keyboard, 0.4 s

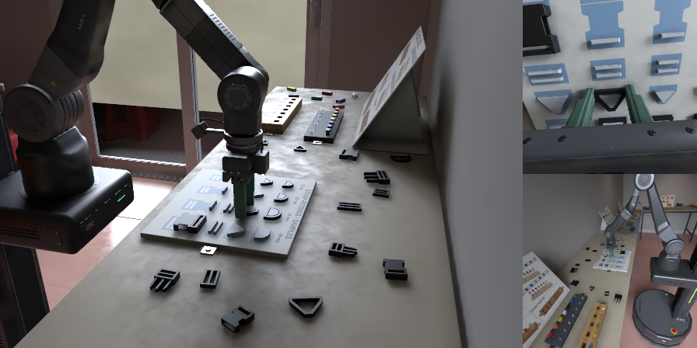R -34 434 816, 0 100 0, 26 0 97, 40. Base. Camera 457, 0 41 91, 100 0 0

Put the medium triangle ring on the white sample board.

> z12
